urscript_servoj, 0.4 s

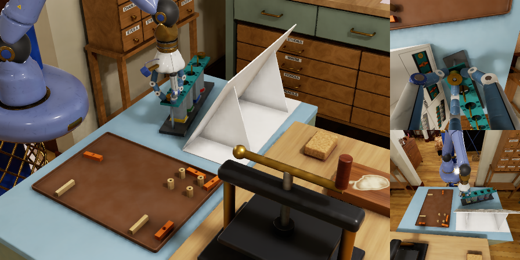R joints -36 28 -16 100 9 53 -126, 485 191 929, 0 0 -100, -80 60 0, 28, tips 0 -22 147, 19 10 147, -19 11 147. Torso joints 505. Base. Camera 1264 -802 1660, -48 68 -56, 83 56 -3
servoj([-0.6355, 0.4898, -0.2715, 1.7465, 0.1520, 0.9265, -2.1909])
rq_move(205)
set_thumb([0.000, -0.022, 0.147])
set_index([0.019, 0.010, 0.147])
set_middle([-0.019, 0.011, 0.147])
set_torso([0.505])
set_base([0.000, 0.000, 0.0000])

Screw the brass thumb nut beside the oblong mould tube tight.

servoj([-0.7905, 0.5228, -0.4789, 1.7439, 0.2832, 0.9473, -1.4021])
rq_move(238)
set_thumb([0.000, -0.011, 0.142])
set_index([0.004, 0.003, 0.140])
set_middle([-0.007, 0.004, 0.141])
